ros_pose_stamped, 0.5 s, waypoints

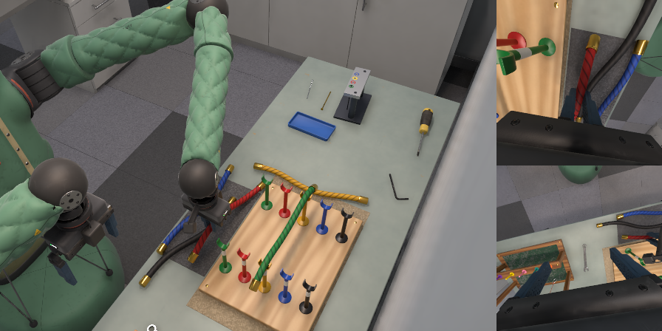R 673 -163 288, 0 0 -100, 0 100 0, 110. L 746 122 73, 1 12 -99, -100 6 0, 14. Camera 1187 -441 1097, -34 57 -75, 87 49 -2
right_pose: {position: {x: 0.6727, y: -0.1634, z: 0.2881}, orientation: {x: 0.001, y: -1.000, z: 0.001, w: 0.001}}
right_gripper: {position: 0.1100}
left_pose: {position: {x: 0.7460, y: 0.1221, z: 0.0728}, orientation: {x: -0.686, y: 0.725, z: 0.041, w: 0.044}}
left_gripper: {position: 0.0137}

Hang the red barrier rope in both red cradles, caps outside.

right_pose: {position: {x: 0.6728, y: -0.1633, z: 0.2879}, orientation: {x: 0.001, y: -1.000, z: 0.001, w: 0.000}}
left_pose: {position: {x: 0.7601, y: 0.2161, z: 0.1985}, orientation: {x: -0.674, y: 0.707, z: 0.148, w: 0.154}}
left_gripper: {position: 0.0000}
